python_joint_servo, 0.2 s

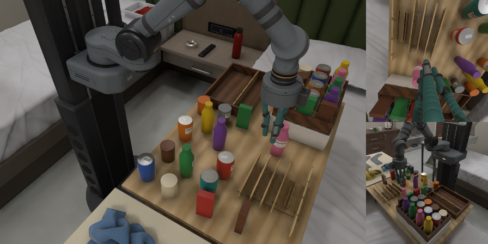R joints 9 -20 39 94 -14 50 31, 628 58 937, 7 1 -100, -53 -85 -4, 25. Torso joints 787. Base. Camera 719 -603 1562, -38 62 -69, 85 53 0
arm.servo_j([0.153, -0.355, 0.678, 1.647, -0.240, 0.874, 0.538])
arm.gripper.move(0.025)
torso.move(0.787)
base.move(0.000, 0.000, 0.000)

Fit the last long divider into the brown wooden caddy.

arm.servo_j([0.139, -0.250, 0.780, 1.486, -0.251, 0.922, 0.746])
arm.gripper.move(0.028)
